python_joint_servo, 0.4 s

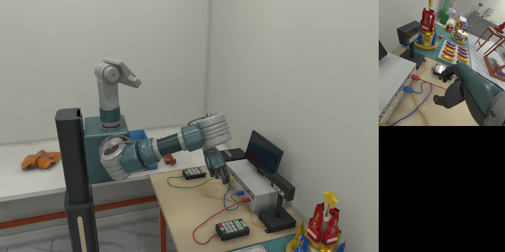R joints 115 21 -118 111 -91 102 1, 494 -98 158, 29 -2 -96, -6 -100 0, 43, tips 15 18 125, 23 76 125, 6 76 125, -10 41 66, -21 40 60. Torso joints 639. Base. Camera 12 -1052 825, 30 88 -38, 95 -31 2
arm.servo_j([2.011, 0.373, -2.065, 1.933, -1.584, 1.778, 0.021])
arm.gripper.move(0.043)
arm.move_thumb(0.015, 0.018, 0.125)
arm.move_index(0.023, 0.076, 0.125)
arm.move_middle(0.006, 0.076, 0.125)
arm.move_ring(-0.010, 0.041, 0.066)
arm.move_little(-0.021, 0.040, 0.060)
torso.move(0.639)
base.move(0.000, 0.000, 0.000)

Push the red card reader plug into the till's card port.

arm.servo_j([2.132, 0.306, -2.041, 2.128, -1.525, 1.764, 0.215])
arm.move_ring(-0.010, 0.040, 0.065)
